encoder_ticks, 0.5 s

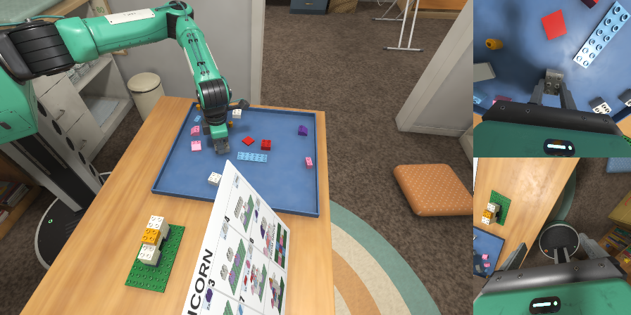R joints 113 16 -88 95 -67 97 -99, 498 10 1102, 0 0 -100, 0 -100 0, 110. L joints 111 104 -122 113 81 -82 85, 352 585 804, -1 0 -100, 96 -28 -1, 31. Torso joints 544. Base. Camera 865 385 1398, -57 29 -77, 49 87 -3
3337,2229,1047,3129,1290,3146,919,110,3311,3236,659,3338,2969,1116,3010,31,544,0,0,2048

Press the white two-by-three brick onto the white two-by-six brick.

3337,2230,1047,3129,1290,3146,919,110,3314,3239,702,3348,2984,1073,3007,0,544,0,0,2048
